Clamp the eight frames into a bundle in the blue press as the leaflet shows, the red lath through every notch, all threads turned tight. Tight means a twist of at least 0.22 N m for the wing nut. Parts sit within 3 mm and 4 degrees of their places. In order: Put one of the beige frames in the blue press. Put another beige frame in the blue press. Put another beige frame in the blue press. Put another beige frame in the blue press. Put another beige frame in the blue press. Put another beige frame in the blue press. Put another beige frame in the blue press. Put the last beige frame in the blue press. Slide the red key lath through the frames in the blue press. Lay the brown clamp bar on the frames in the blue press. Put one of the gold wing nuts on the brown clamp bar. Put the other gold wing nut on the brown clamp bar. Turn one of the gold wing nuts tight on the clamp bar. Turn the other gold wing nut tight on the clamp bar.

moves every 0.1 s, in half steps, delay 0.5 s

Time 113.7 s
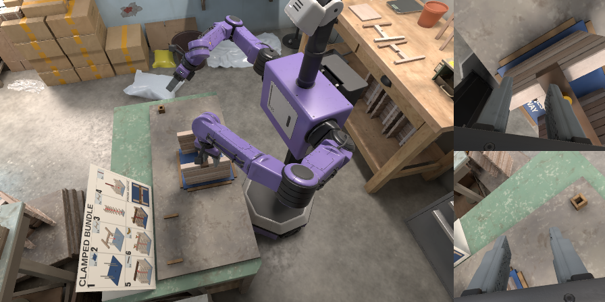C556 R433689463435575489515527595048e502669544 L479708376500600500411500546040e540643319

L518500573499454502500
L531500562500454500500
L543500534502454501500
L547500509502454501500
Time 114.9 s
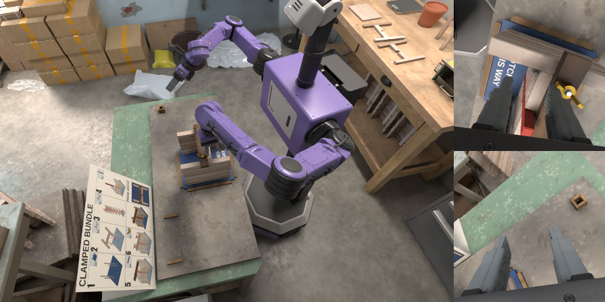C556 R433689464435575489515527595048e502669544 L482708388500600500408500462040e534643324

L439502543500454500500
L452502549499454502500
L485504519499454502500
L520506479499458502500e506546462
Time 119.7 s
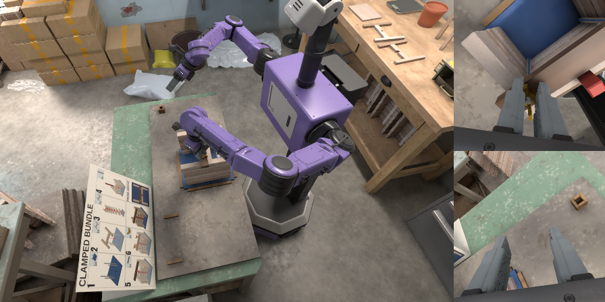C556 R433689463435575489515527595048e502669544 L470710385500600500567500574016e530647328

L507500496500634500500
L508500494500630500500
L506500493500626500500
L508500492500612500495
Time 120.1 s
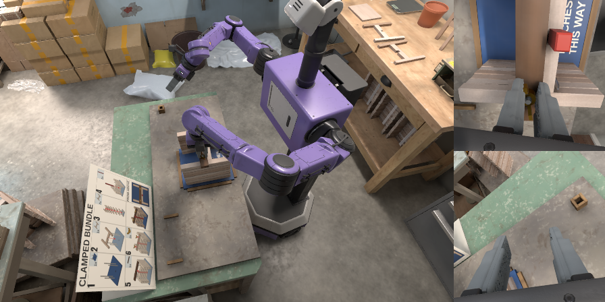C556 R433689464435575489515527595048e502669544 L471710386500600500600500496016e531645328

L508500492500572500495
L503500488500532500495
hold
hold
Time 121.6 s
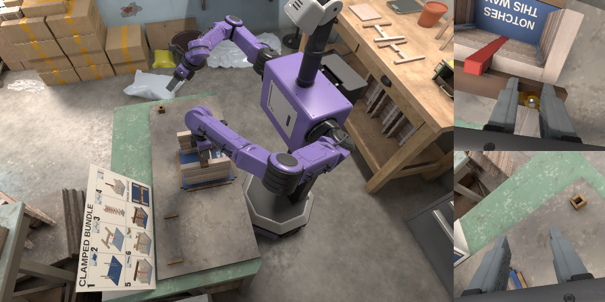C556 R433689464435575489515528595048e502669544 L473710386500600500530500405028e532643327

L500486500
R501498498 L500472492501496502500
L501460482502492509500
L507450460502482517500
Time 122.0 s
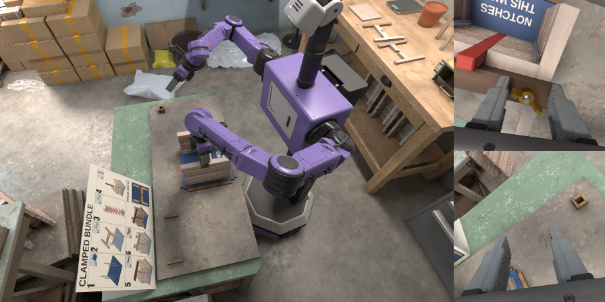C556 R433689463435575489515527595048e502669544 L473710384500600500530500405047e533643326

L510448439503472528500
R502500499 L516448411505462536500
L521454390505456545500
L525458378504452547500
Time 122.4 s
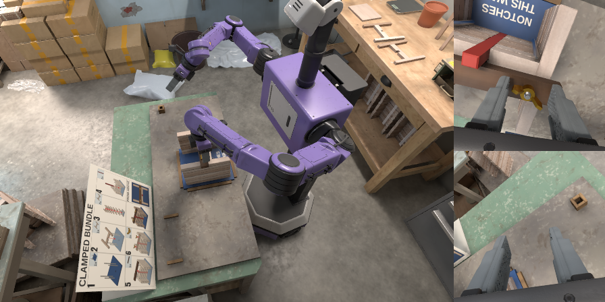C556 R433689464435575489515527595048e502669544 L473707384499600500531500405047e533642327

L528462375503450549500
L523466378503448549500e626544432
L520472381503450549500
L512482395504454545500
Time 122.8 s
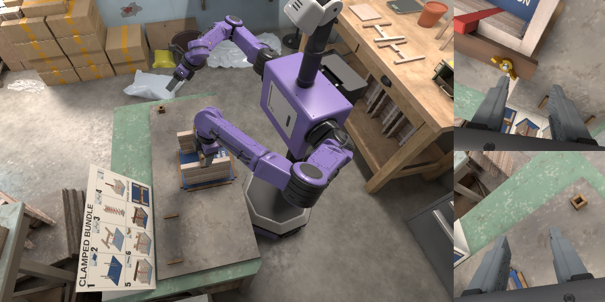C556 R433689464435575489515527595048e502669544 L475698372481598500547509412047e544639317

L506488410504460538500
L500494438503470528500
L498498460499480518500
L499500481499490510500
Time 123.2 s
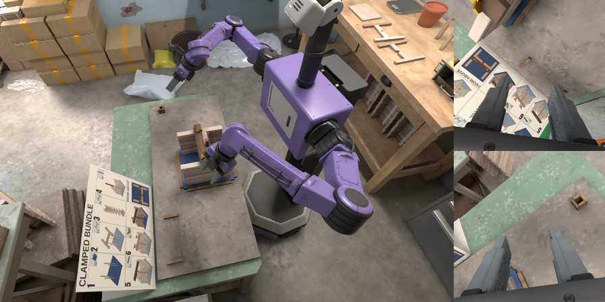C556 R433689463435575489515527595048e502669544 L480691350453588492566529430047e568643303

hold
L499500498500498500500
hold
hold
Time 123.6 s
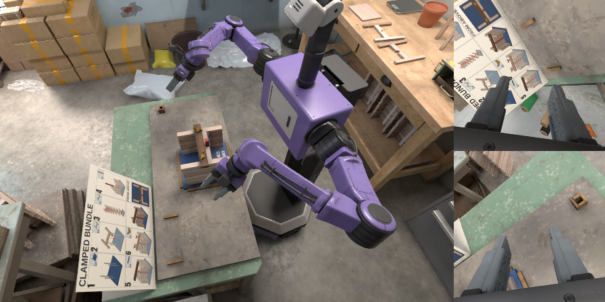C556 R433689463435575489515527595048e502669544 L481689335438576482572546447047e583652297

hold
hold
hold
hold
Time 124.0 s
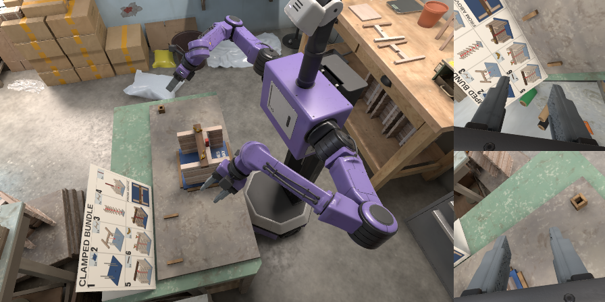C556 R433689463435575489515527595048e502669544 L481689334436574479572548450047e585654297

hold
hold
hold
hold
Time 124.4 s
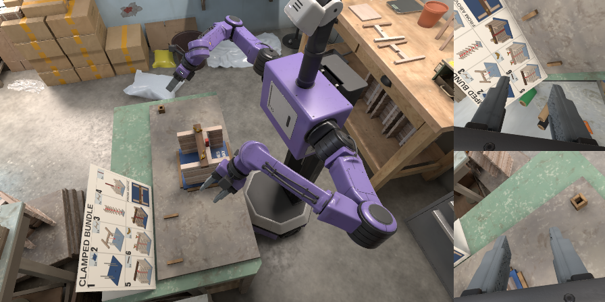C556 R433689464435575489515527595048e502669544 L481689334436574479572547450047e584653297

hold
hold
hold
hold
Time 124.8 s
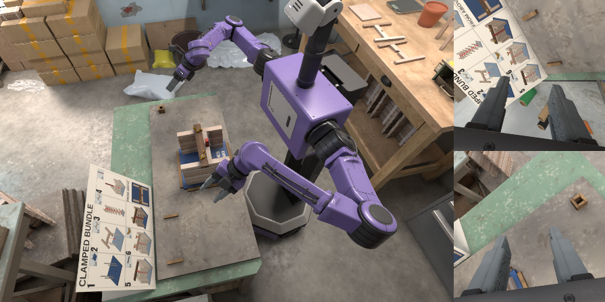C556 R433689463435575489515527595048e502669544 L481689334436574479572547450047e584653297

done
